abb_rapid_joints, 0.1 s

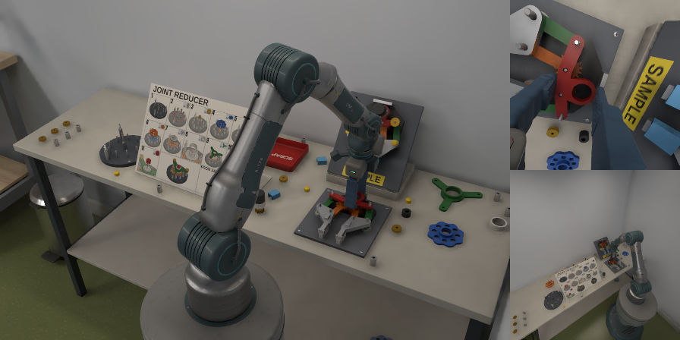R joints 5 30 108 4 36 70, 576 -42 904, 11 3 -99, 97 20 11, 60. Torso joints 143. Base. Camera -538 -680 1911, 59 56 -59, 66 -75 -5
MoveAbsJ [5.4,29.8,107.7,3.9,36.4,70.2], vmax, fine, tool0;
g_MoveTo 60.1;
Set_torso [143.4];
Set_base [0.0,0.0,0.0];

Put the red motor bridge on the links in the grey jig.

MoveAbsJ [5.4,30.1,107.7,4.0,36.0,70.1], vmax, fine, tool0;
g_MoveTo 53.8;
Set_base [0.0,0.3,0.0];
